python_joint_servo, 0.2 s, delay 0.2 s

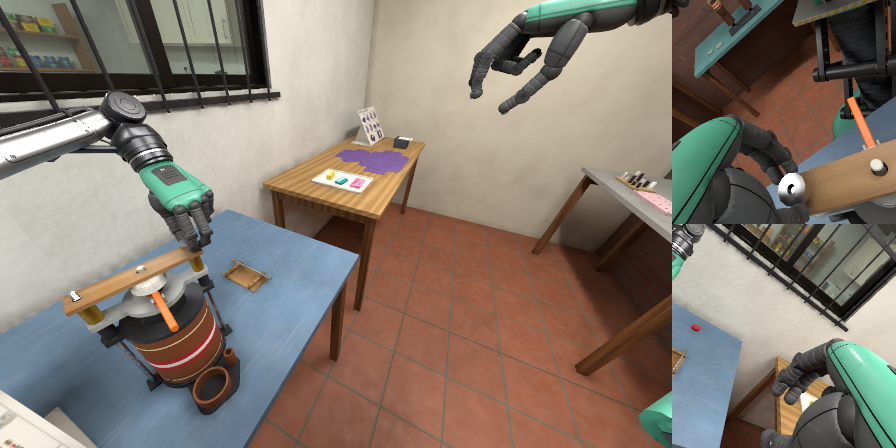R joints 89 82 -29 96 111 -87 -12, 434 -375 548, 28 20 -94, 77 54 35, 30, tips 15 24 124, 24 69 126, 6 69 125, -10 40 66, -22 39 59. L joints 104 21 -88 49 129 -108 -100, 536 112 300, -3 1 -100, 73 68 -2, 26, tips 17 -25 125, 24 -66 125, 6 -65 125, -10 -43 56, -22 -42 51. Torso joints 239. Base. Head -19 27. Camera 145 -30 569, 78 -29 -56, -32 -95 4
right.servo_j([1.555, 1.423, -0.509, 1.667, 1.943, -1.513, -0.201])
right.gripper.move(0.030)
right.move_thumb(0.015, 0.024, 0.124)
right.move_index(0.024, 0.069, 0.126)
right.move_middle(0.006, 0.069, 0.125)
right.move_ring(-0.010, 0.040, 0.066)
right.move_little(-0.022, 0.039, 0.059)
left.servo_j([1.817, 0.372, -1.538, 0.863, 2.257, -1.893, -1.738])
left.gripper.move(0.026)
left.move_thumb(0.017, -0.025, 0.125)
left.move_index(0.024, -0.066, 0.125)
left.move_middle(0.006, -0.065, 0.125)
left.move_ring(-0.010, -0.043, 0.056)
left.move_little(-0.022, -0.042, 0.051)
torso.move(0.239)
base.move(0.000, 0.000, 0.000)
head.move(-0.327, 0.474)

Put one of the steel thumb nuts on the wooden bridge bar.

right.servo_j([1.553, 1.425, -0.508, 1.667, 1.944, -1.512, -0.202])
right.move_index(0.023, 0.070, 0.126)
right.move_ring(-0.010, 0.040, 0.065)
right.move_little(-0.021, 0.039, 0.059)
left.servo_j([1.845, 0.704, -1.554, 1.351, 2.205, -1.358, -1.028])
left.gripper.move(0.039)
left.move_thumb(0.016, -0.019, 0.124)
left.move_index(0.024, -0.073, 0.125)
left.move_middle(0.006, -0.072, 0.125)
left.move_ring(-0.010, -0.041, 0.060)
left.move_little(-0.022, -0.041, 0.055)
base.move(0.000, 0.000, 0.001)
